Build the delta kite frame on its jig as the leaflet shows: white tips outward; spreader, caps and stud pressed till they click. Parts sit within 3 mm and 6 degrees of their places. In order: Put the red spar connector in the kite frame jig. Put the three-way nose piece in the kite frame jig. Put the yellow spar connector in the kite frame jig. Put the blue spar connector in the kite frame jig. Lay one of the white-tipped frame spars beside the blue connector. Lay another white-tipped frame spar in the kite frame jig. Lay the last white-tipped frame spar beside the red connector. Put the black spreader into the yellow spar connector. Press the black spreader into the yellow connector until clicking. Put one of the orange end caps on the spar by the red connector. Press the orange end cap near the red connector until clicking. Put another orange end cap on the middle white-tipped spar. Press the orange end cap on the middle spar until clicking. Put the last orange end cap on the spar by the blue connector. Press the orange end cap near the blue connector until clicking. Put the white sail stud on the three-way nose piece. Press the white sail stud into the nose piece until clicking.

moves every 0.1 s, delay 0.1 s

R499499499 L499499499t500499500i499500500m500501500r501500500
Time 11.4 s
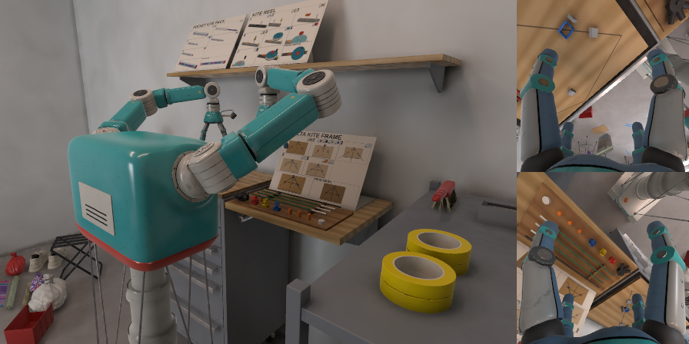C513 R508538520500600500425500566126t500427623i572500623m500572623r428500623e537498456 L450548607500600500576500435126t500573623i573500623m500427623r427500623e380508593

L499500498500499500500t500491500i491500500m500509500r509500500
L498503497500496500500t500488500i488500500m500512500r512500500
L496507494500493500500t500489500i489500500m500511500r511500500
L494512492500489500500t500492500i489500500m500511500r511500500
L491518489500484500500t500494500i489500500m500511500r511500500
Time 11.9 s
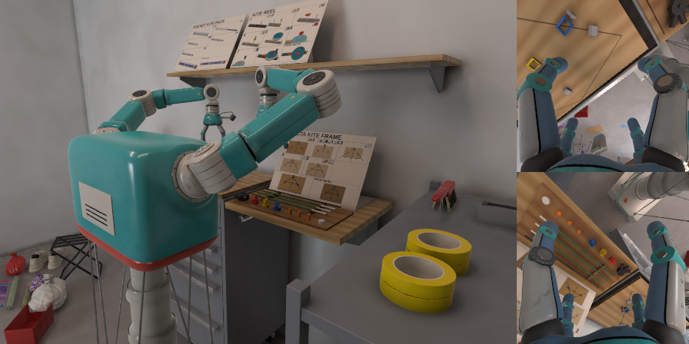C513 R508538520500600500425500566126t500427623i572500623m500572623r428500623e537499456 L449551605500600500581500441107t500560623i560500623m500440623r440500623e379508593

L489523486500480500500t500495500i489500500m500511500r511500500
L488529483500476500500t500495500i489500500m500511500r511500500
L487534481500473500500t500494500i489500500m500511500r511500500
L487535481500473500500t500492500i489500500m500511500r511500500
L488534482500475500500t500491500i488500500m500512500r512500500
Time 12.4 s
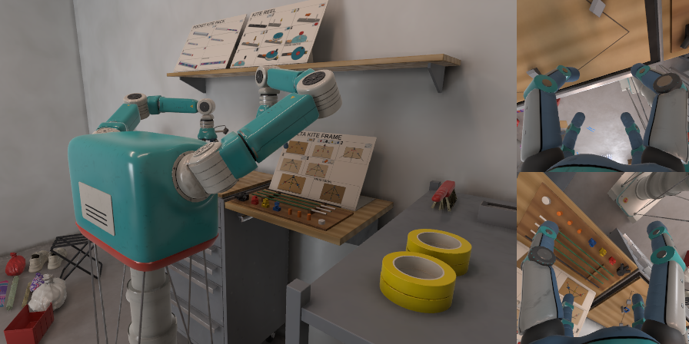C513 R508538520500600500425500566126t500427623i572500623m500572623r428500623e537499456 L443567597500600500598500480081t500551624i544500624m500456624r456500624e372511595

L490529485500479500500t500491500i488500500m500512500r512500500e492505502
L491524488500483500500t500491500i487500500m500513500r513500500e496503501
L494517491500487500500t500488500i488500500m500512500r512500500
L496511494500492500500t500487500i494500500m500506500r506500500
L498505497500496500500t500487499i496500499m500504499r504500499
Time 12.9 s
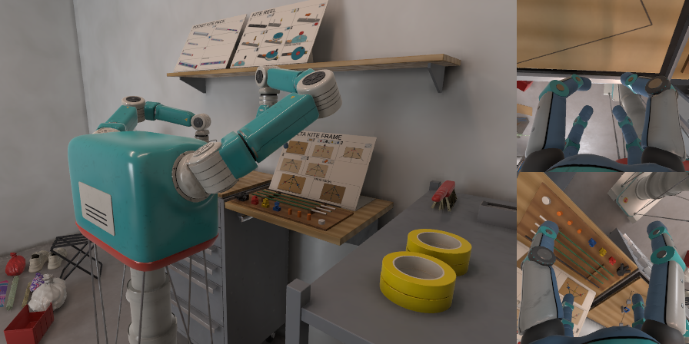C513 R508538520500600500425500566126t500427623i572500623m500572623r428500623e537498456 L439581590500600500599500513049t500535624i527500624m500473624r473500624e368514596

L499501498t500495498i491500497m500509497r509500497
Lt500486494i476500489m500524489r524500489
Lt500496499i495500498m500505498r505500498
Lt500488496i488500494m500512494r512500494
Lt500504503i513500505m500487505r487500505
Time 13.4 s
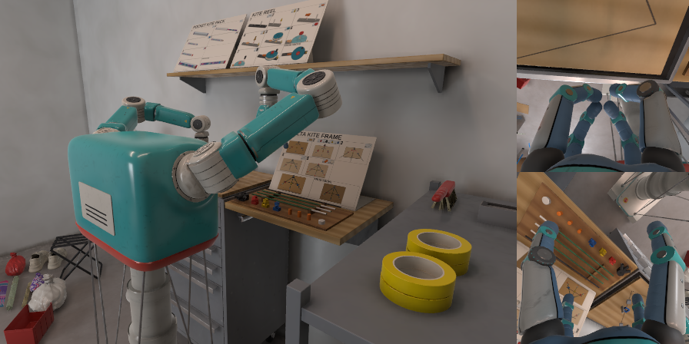C513 R508538520500600500425500566126t500427623i572500623m500572623r428500623e537498456 L439582590500600500599500515019t500520620i512500618m500488618r488500618e368515596

L499498499i512500505m500488505r488500505
L499497499
hold
hold
hold
B500500498
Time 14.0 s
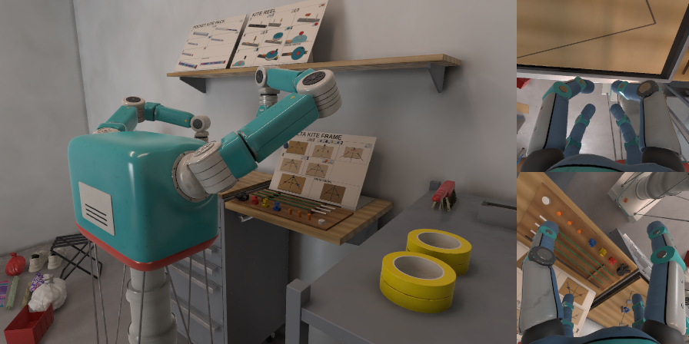C513 R508538520500600500425500566126t500427623i572500623m500572623r428500623e537498456 L439581590500600500599500515034t500524623i524500623m500476623r476500623e368515596

B500500493
B500500485
B500500477
R499498498 B500499471
B500498465
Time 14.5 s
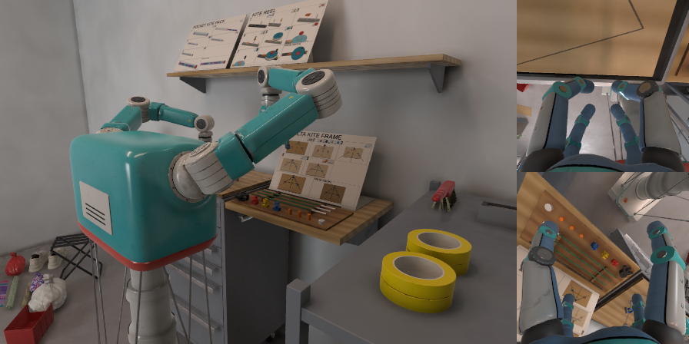C513 R510538516500600500428500569126t500427623i572500623m500572623r428500623e536498452 L444581589500600500599500510034t500524623i524500623m500476623r476500623e372515598

B500497459
R501499499 L501499500 B500496453
B500494447
B500493443
L500499499 B500491439
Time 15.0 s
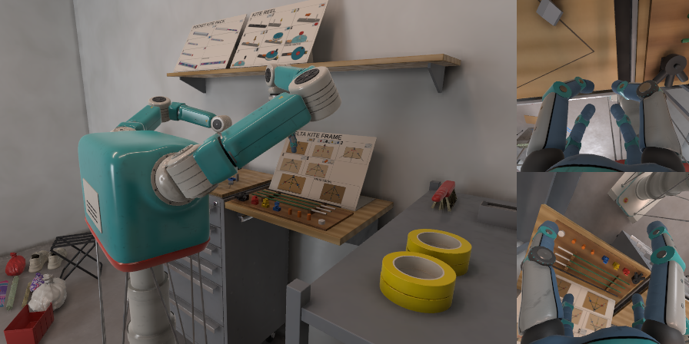C513 R516538501500600500441500581126t500427623i572500623m500572623r428500623e531498433 L463581584500600500600500493034t500524623i524500623m500476623r476500623e393515605

L500499499 B500489434
B501486429
R500499499 B501484426
B502482424
B503479418
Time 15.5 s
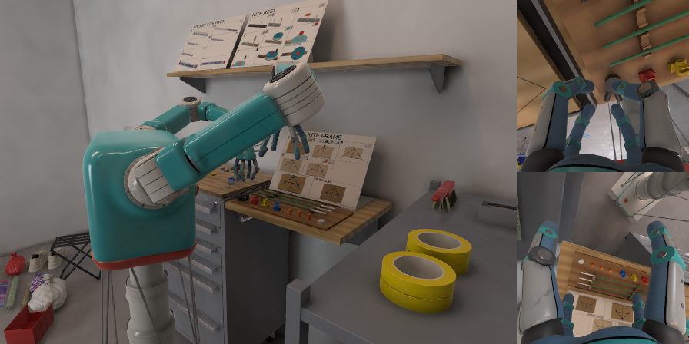C513 R519538477500600500464500593126t500427623i572500623m500572623r428500623e517498409 L489581570500600500595500468034t500524623i524500623m500476623r476500623e426515609

B504476421
B504474426
R499499500 L499499500 B504471426
B504468431
B504465434
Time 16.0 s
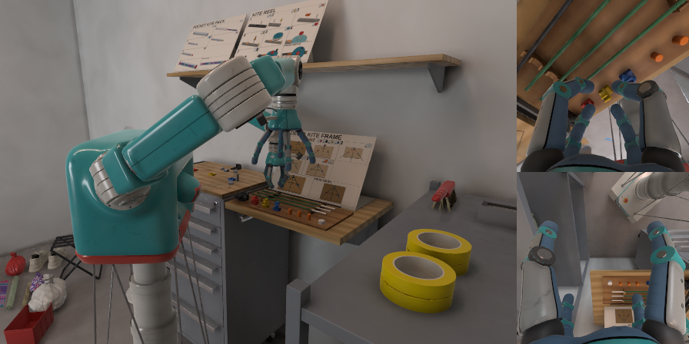C513 R515538446500600500497500600126t500427623i572500623m500572623r428500623e491499382 L518581544500600500578500438034t500524623i524500623m500476623r476500623e471515601

B503463437
B502460442
B502458442
B502455445
B501453450
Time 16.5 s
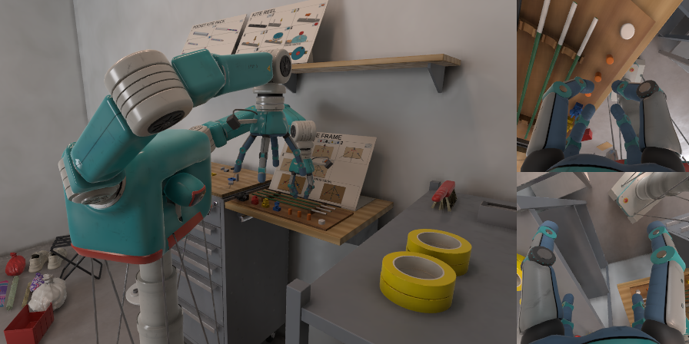C513 R505538420500600500527500596126t500427623i572500623m500572623r428500623e462499367 L537581513500600500556500417034t500524623i524500623m500476623r476500623e510515581

B501450455
B501448461
B500445466
B499443471
B499441477
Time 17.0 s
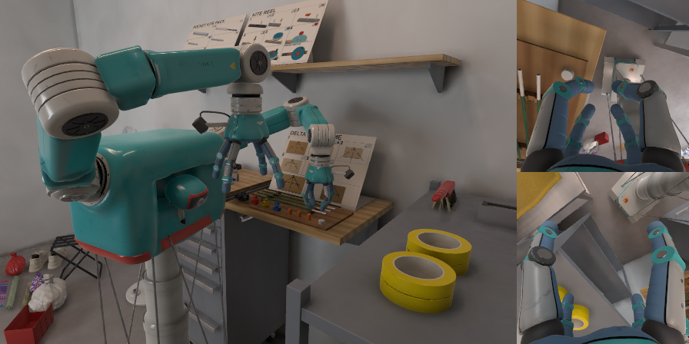C513 R493538403500600500548500587126t500427623i572500623m500572623r428500623e438499361 L546581485500600500535500407034t500524623i524500623m500476623r476500623e536515558

R500498501 B499439483
B498438489
B497436496
L499498502 B496436497
B496436494
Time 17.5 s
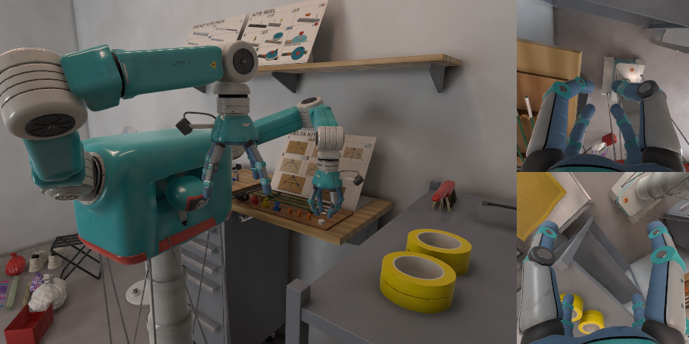C513 R489538397500600500556500583126t500427623i572500623m500572623r428500623e428499360 L549581474500600500527500404034t500524623i524500623m500476623r476500623e547515545

L498498501 B494436495
B486435503
B470437490
B456440474
B448441474
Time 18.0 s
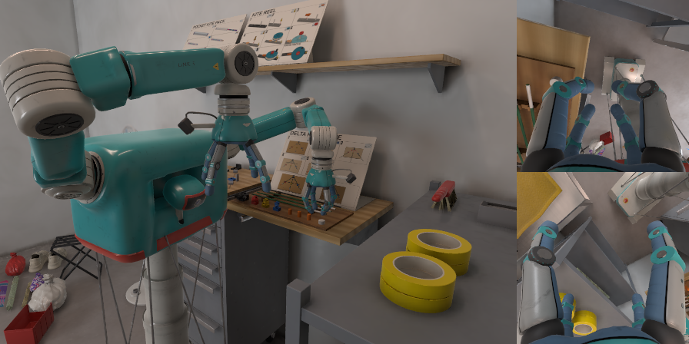C513 R486538403500600500553500585126t500427623i572500623m500572623r428500623e427498363 L543582482499600500530500405034t500524623i524500623m500476623r476500623e539514552

B447442474
B452443474
B462443474
B477443474
B489443478
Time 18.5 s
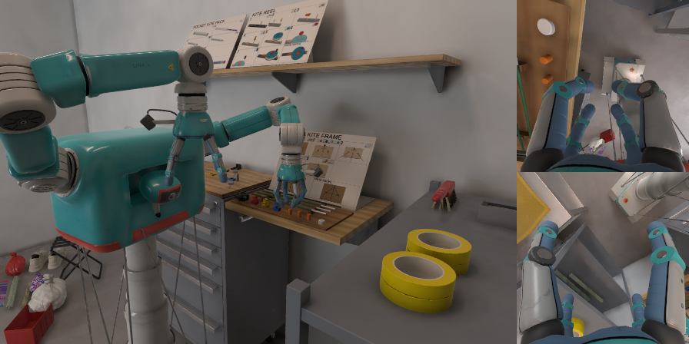C513 R466538414501600500553500585126t500427623i572500623m500572623r428500623e408499374 L524581493500600500530500405034t500524623i524500623m500476623r476500623e521515564

B493443491
B494443522
R499498505 L499498505 B494443541
B493447536
B493450538
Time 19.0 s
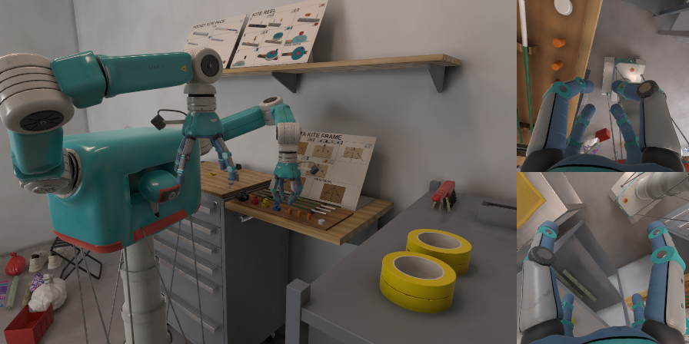C513 R471538420500600499546500589126t500427623i572500623m500572623r428500623e414499375 L522581503500600500538500408034t500524623i524500623m500476623r476500623e513515571

B494451554
L500499502500499500500 B494452565
R499498505 B493455563
B493460553
B494463550
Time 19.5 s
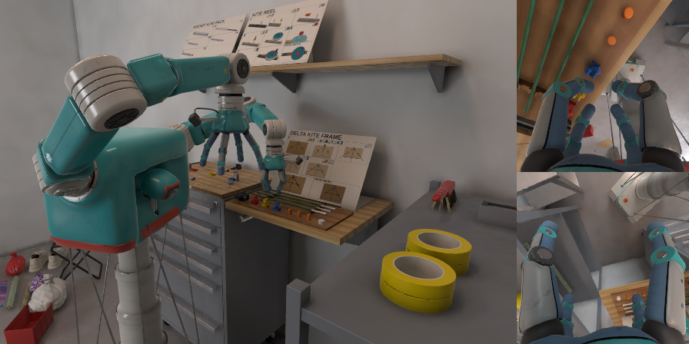C513 R485538439500600500521500598126t500427623i572500623m500572623r428500623e440499381 L512581533500600500561500421034t500524623i524500623m500476623r476500623e487514596

B495465553
B495466553
R499498501 B496469544
B497472531
L502499498 B497473528
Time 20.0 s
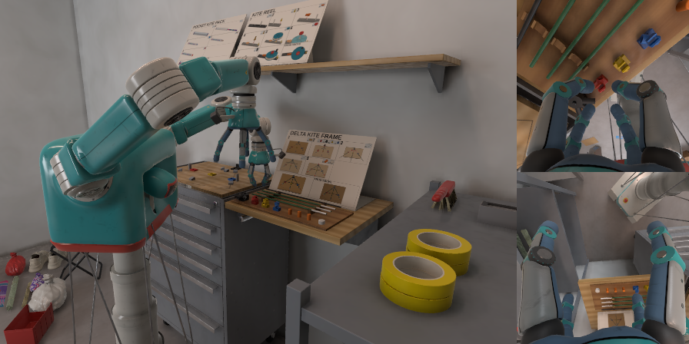C513 R491538455501600500502500600126t500427623i572500623m500572623r428500623e460499390 L499581552500600500575500434034t500524623i524500623m500476623r476500623e461514610

B498474520
hold
hold
R499499498
L499499500
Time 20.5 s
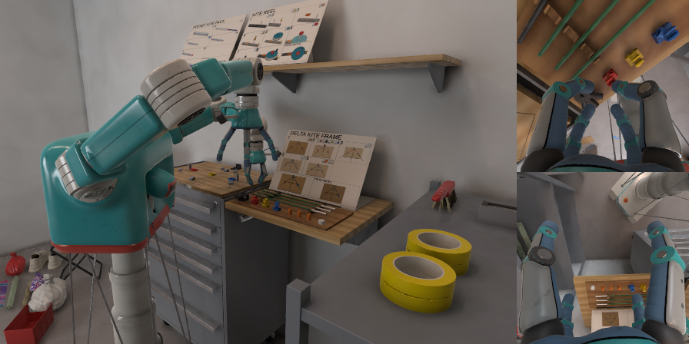C513 R493538458500600500498500600126t500427623i572500623m500572623r428500623e465498393 L497581556500600500578500438034t500524623i524500623m500476623r476500623e454515613

hold
hold
L499502498 B500500500
L498508496500501500500
L497515492500503500500
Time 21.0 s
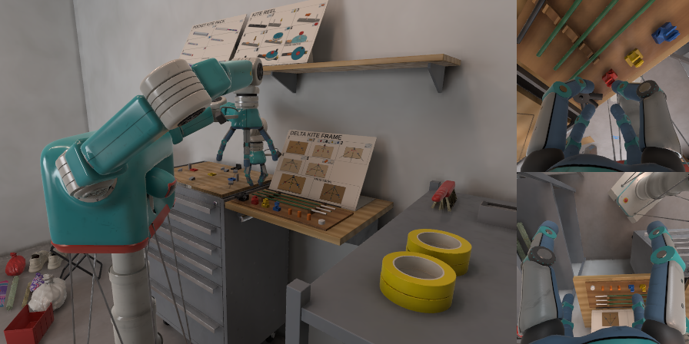C513 R492538459500600500498500600126t500427623i572500623m500572623r428500623e465499393 L497582556500600500578500438034t500524623i524500623m500476623r476500623e454515613

L496519491500503500500
L497521493
L498521497500501500500
L499516499
L499510500
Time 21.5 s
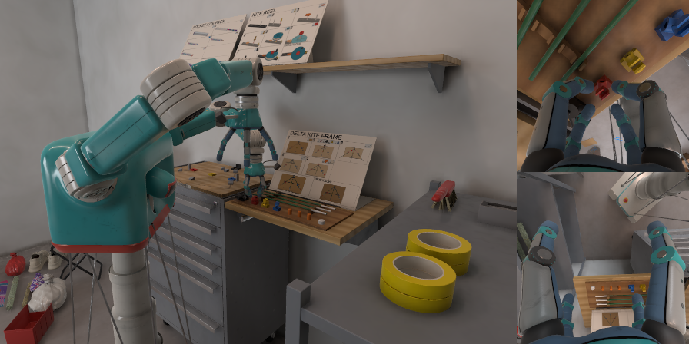C513 R492538459500600500498500600126t500427623i572500623m500572623r428500623e464499393 L496593553500600500576500435034t500524623i524500623m500476623r476500623e458519611

L499504500
hold
L499499500
Lt500496500i495500500m500505500r505500500
hold
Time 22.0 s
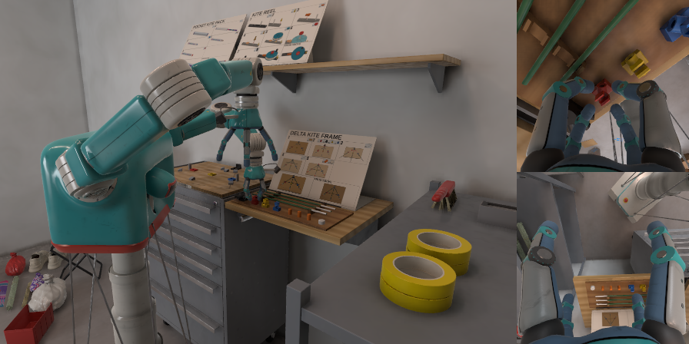C513 R492538459500600500498500600126t500427623i572500623m500572623r428500623e464499393 L496596553500600500576500435034t500524623i524500623m500476623r476500623e458521611

Lt500496500i495500500m500505500r505500500
Lt500496500i495500500m500505500r505500500
Lt500496500i495500500m500505500r505500500
Lt500496500i495500500m500505500r505500500
Lt500496500i494500500m500506500r506500500
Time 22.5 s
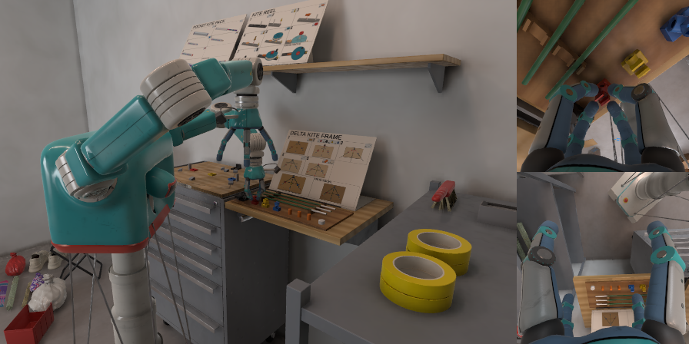C513 R492538459500600500498500600126t500427623i572500623m500572623r428500623e464499393 L496596553500600500576500435020t500517623i516500623m500484623r484500623e458521611

Lt500496500i494500500m500506500r506500500
Lt500496501i494500500m500506500r506500500
Lt500495500i499500499m500501499r501500499
Lt500497498i492500496m500507496r508500496
Lt500493495i486500492m500513492r514500492
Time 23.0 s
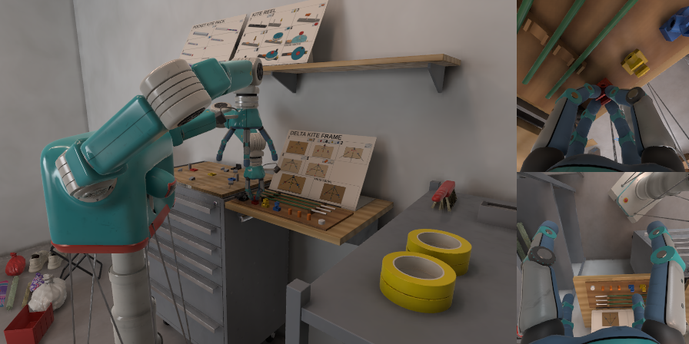C513 R492538459500600500498500600126t500427623i572500623m500572623r428500623e464499393 L496595553500600500576500435012t500513624i513500624m500488624r487500624e458521611

Lt500490493i481500489m500518490r519500489
hold
L500497500
L500493500m500513492
L499487500r517500490
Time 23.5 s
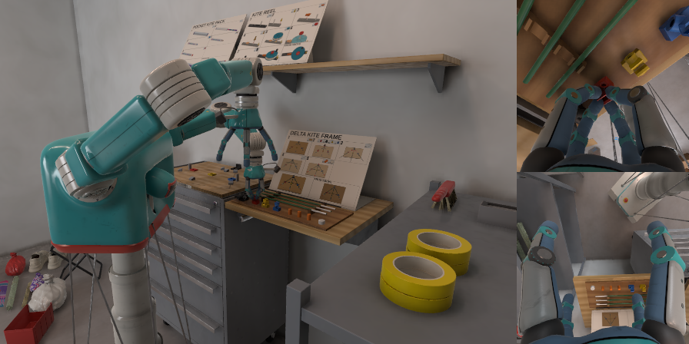C513 R492538459500600500498500600126t500427623i572500623m500572623r428500623e464499393 L496595553500600500576500435007t500513623i512500624m500492622r489500623e458521611

L499481500
L497475503
L495470509
L489471520
L482480535e467490525
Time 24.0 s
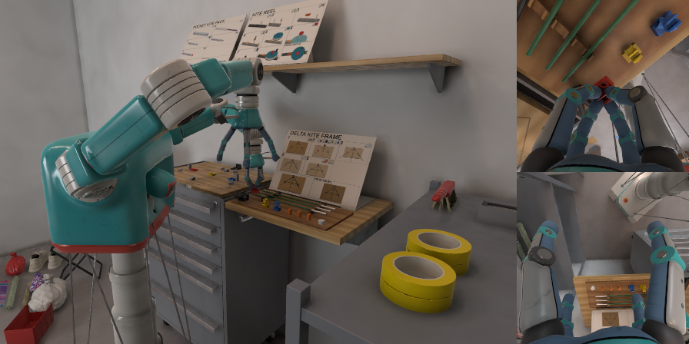C513 R493538458500600500498500600126t500427623i572500623m500572623r428500623e464499393 L494583555500600500576500435007t500513623i512500624m500492622r489500623e455516613

L477488544
L475492547
L474494548r516501491
L474495548
L474495547
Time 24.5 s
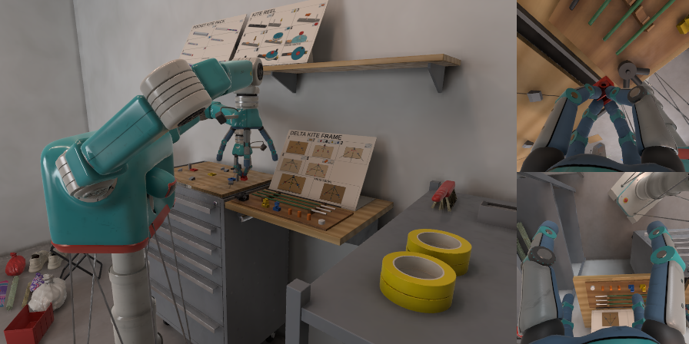C513 R492538459500600500498500600126t500427623i572500623m500572623r428500623e464499393 L481578580500600500576500435007t500513623i512500624m500492622r489500623e432515628

L473495547
L473496547
L472497547
L472497547
L472497546
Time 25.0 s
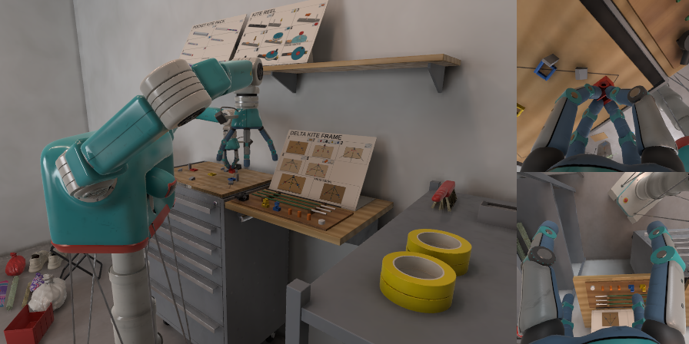C513 R492538459500600500498500600126t500427623i572500623m500572623r428500623e464499393 L466576606500600500576500435007t500513623i512500624m500492622r489500623e403518635

L471497545500499500500e457508497
L470498546e459510495
L470498546i482501489m501513492r516501491e463508493
L470499545i482501489m501513492r515501491e468506492
L469499545i482501489m501513492r515501491e470505491
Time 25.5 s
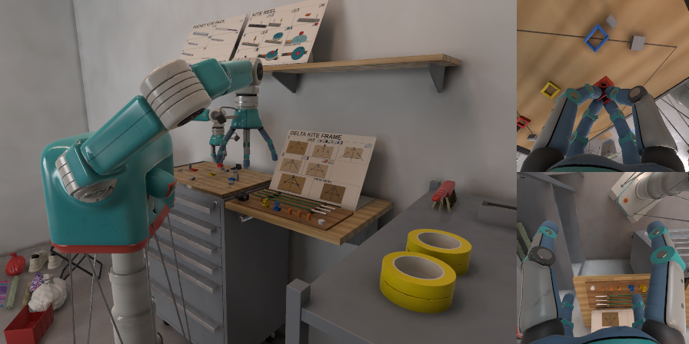C513 R492538459500600500498500600126t500427623i572500623m500572623r428500623e464499393 L450576631501600500576499435007t500513623i512500624m500492622r489500623e380522633

L469499544i482501489m501513492r515501491e473506491
L467500544i482501489m501513492r515501491e477505491
L466501543i482502489m501513492r515502491e481504492
L465502542i482502489m502513492r515502491e484505493
L465502542i482502489m502513492r515502491
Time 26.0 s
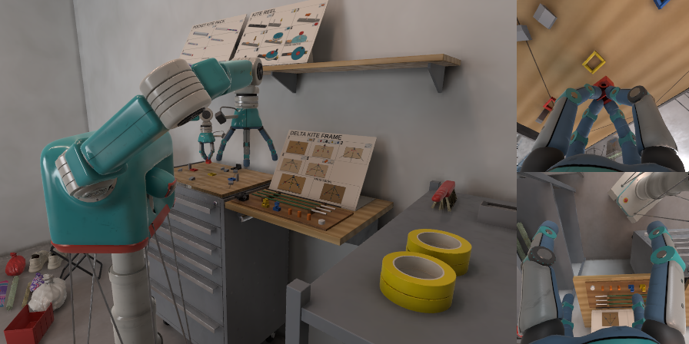C513 R492538459500600500498500600126t500427623i572500623m500572623r428500623e464498393 L432576655500600500576500435007t500513623i512500624m500492622r489500623e366525628

L466503540i482502489m502513492r515502491
L466504537i482502489m502513492r515502491
L470505531i482502489m502513492r515502491
L475505525i482502489m502513492r515502492e497504499
L482503518i482502489m502513492r515502492e498506500
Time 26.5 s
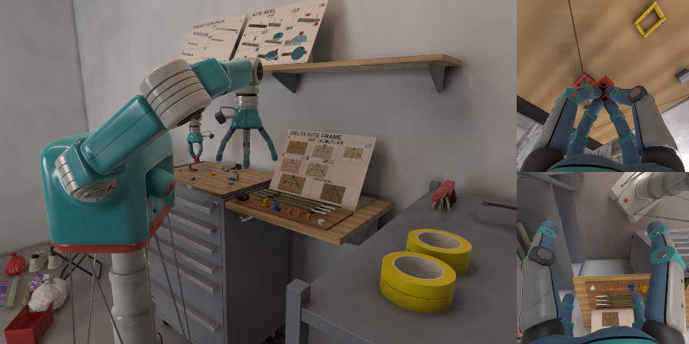C513 R492538459500600500498500600126t500427623i572500623m500572623r428500623e464498393 L414579674500600500576500435007t500513623i512500624m500492622r489500623e361526626

L488502511i482502489m502513492r515502492e500503501
L493500506i482502489m502513492r515502492
Li482502489m502513492r515502492
Li482502489m502513492r515502492
L500499500i482502489m502513492r515502492
Li482502489m502513492r515502492
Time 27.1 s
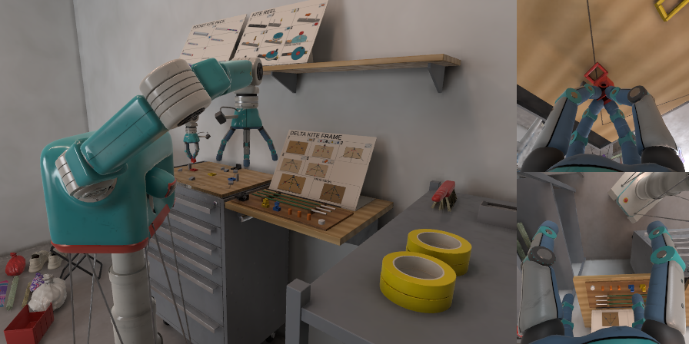C513 R492538459500600500498500600126t500427623i572500623m500572623r428500623e464499393 L410580679500600500576500435007t500513623i512500624m500492622r489500623e360527626

L500500501500500501500i482502489m502513492r515502492
L500501502499499502500i482502489m502513492r515502492
L500503503498498504500i482502489m502513492r515502492
L500505505497498505500i482502489m502513492r515502492
L501507506497497507500i482502489m502513492r514502492
L501508507497496508500i482502489m502513492r514502492
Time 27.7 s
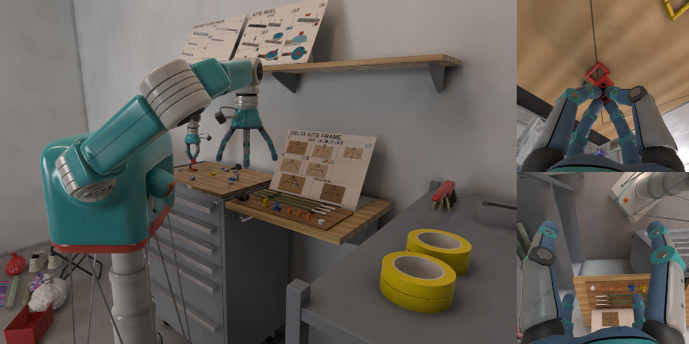C513 R492538459500600500498500600126t500427623i572500623m500572623r428500623e464499393 L410582680495600497578502437007t500513623i512500624m500492622r489500623e364526628

L501510506497497507500i482502489m502513492r514502492
L500514504498499504500i482502489m502513492r514503492
L499514501i482502489m502513492r514503492
L499509500t501489494i482502489m502513492r514503492
L500506500i482503489m502513492r514503492
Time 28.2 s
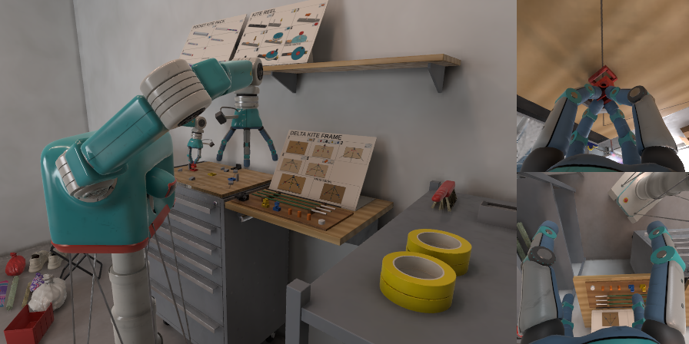C513 R492538459500600500498500600126t500427623i572500623m500572623r428500623e464499393 L410589682485599492580507440007t500513623i512500624m500492622r489500623e372525631

L500505500i482503489m502513492r514503492
L500505500i482503489m503513492r514503492
L500504500i482503489m503512492r514503492
L500504500i482503489m503512492r514503492
Li482503489m503512492r514503492
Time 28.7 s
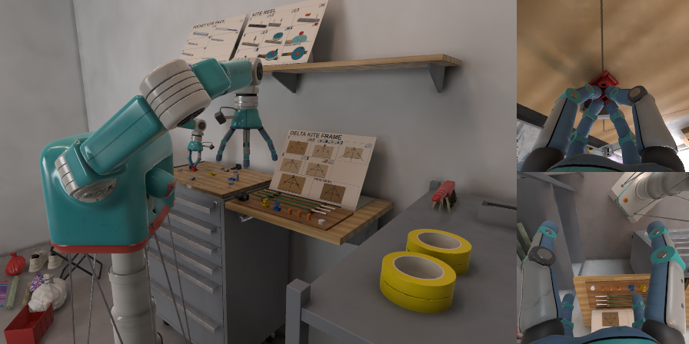C513 R492538458500600500498500600126t500427623i572500623m500572623r428500623e464499393 L410592682486599493580507440007t500513623i512500623m500492622r489500623e372525632

Lt500494497i491501495m501506496r507501496
Lt500500499i499500500m500500501r500500501
Lt500502500i502500500m500499500r498500500
Lt500503500i503500500m500498500r497500500
L499499500t500504500i504500500m500497499r496500499
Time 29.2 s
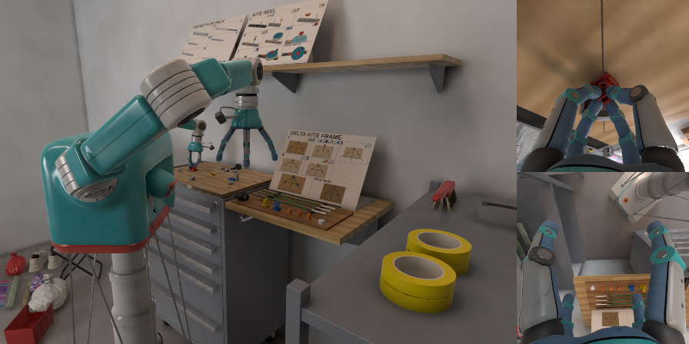C513 R492538459500600500498500600126t500427623i572500623m500572623r428500623e464499393 L410593682486599493580507440010t500514623i512500624m500491623r488500624e372525632

Lt500508500i509500500m500489500r491500500
Li509500500m500488501r491500500
Lt500504500
Lm500493502
Li501500500m500493502
